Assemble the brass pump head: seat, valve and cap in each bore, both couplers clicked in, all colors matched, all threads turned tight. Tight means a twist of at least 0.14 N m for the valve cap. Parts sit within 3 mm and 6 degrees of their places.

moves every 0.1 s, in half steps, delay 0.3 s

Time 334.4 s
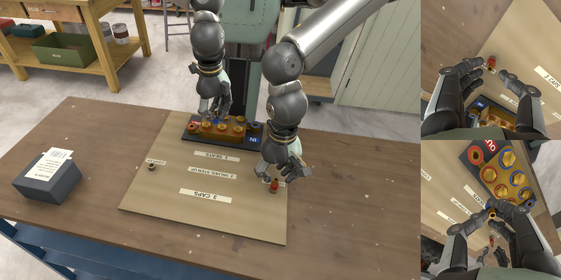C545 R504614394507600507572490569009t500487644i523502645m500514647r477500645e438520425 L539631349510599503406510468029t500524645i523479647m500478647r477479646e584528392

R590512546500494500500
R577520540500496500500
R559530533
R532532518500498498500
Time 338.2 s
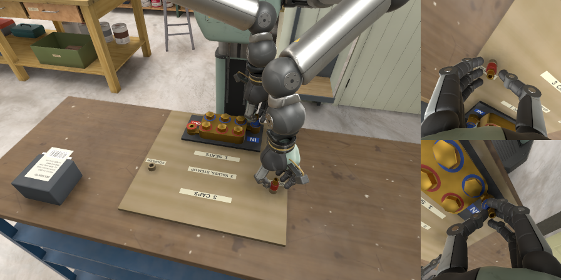C545 R534631407507599508568489573009t500487644i523502645m500514646r477499645e462531417 L540638349510599503406510468029t500524645i523479647m500478647r477479646e584532390

R497522505t500501500i500501501m500494498r500502501
R499522506t500503500m500496500
R499522506
R499522506
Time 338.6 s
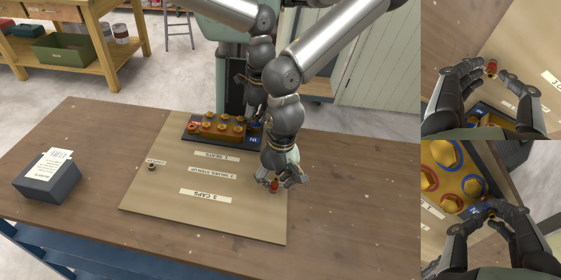C545 R533632407508599507568490573009t500488643i523502645m500514646r477499645e462532417 L540638350510599503406510468029t500524645i523479647m500478647r477479646e584532390

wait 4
R502510508
R500500508
R499494506t500502500m500495499
R499490506
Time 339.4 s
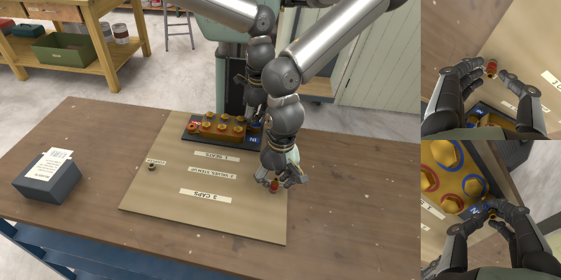C545 R533632407508599507568490573010t500488643i523503646m500515647r477501645e462532417 L540638349510599503406510468029t500524645i523479647m500478647r477479646e584533390

R499490506
R499492504t500505498r500499500
hold
hold
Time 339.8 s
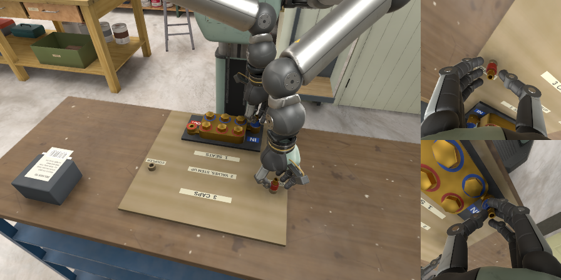C545 R534631407507599508568489573010t500487644i523503646m500514647r477501645e461531417 L540638349509599503406510468029t500524645i523479647m500478647r477479646e585532391

hold
R499496504m500497499
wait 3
Rt500502499m500499500 Lt500497500i500504500m500503500r500502500
R499498504t500501500m500499500 Lt500496500i500505500m500505500r500504500
Rt500499500i500501500m500501500r500501500 Lt500496500i500506500m500505500
R498500502t500499500 L498498502t500496500i500506500m500505500r500504500
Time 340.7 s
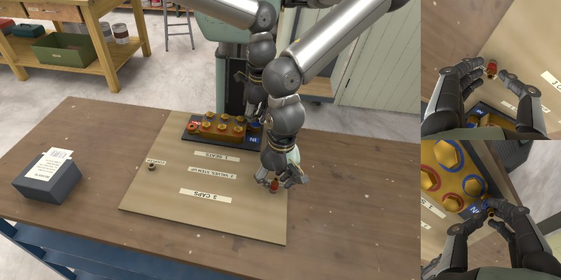C545 R533630407507599508568489573009t500487644i523503646m500514647r477500645e461531417 L540638349510599503406510468028t500524645i523479647m500478647r477479646e585532391

R498500502t500499500i500502500m500502500r500502500 Lt500496500i500506500m500505500r500504500
Rt500499500i500502500r500502500 Lt500496500i500506499m500505500r500504500
Rt500495499i500506500m500505499r500506500 Lt500496500i500506499m500505500r500504500
Rt500490500i500513501m500508500r500513501 Lt500496500i500505500m500505500r500504500
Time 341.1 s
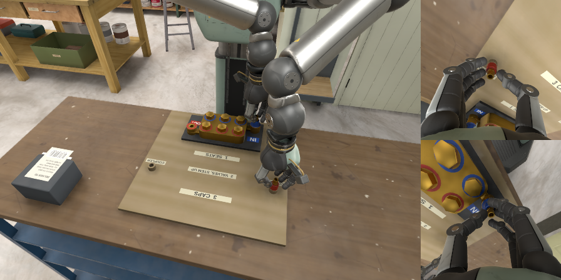C545 R534630408507599508568489573012t500485645i523504646m500515647r477501645e461531417 L540638349509599503406510468018t500519645i523486647m500484647r477483646e584532390

Rt500491500i500514501m500506500r500517501 Lt500501500i500504500m500500499r500504500
Rt500495500m500503500r500514501 Lt500501500i500504500m500500499r500504500
Rt500499500m500499499 Li500504500r500504500
Rt500501500 Lr500504500
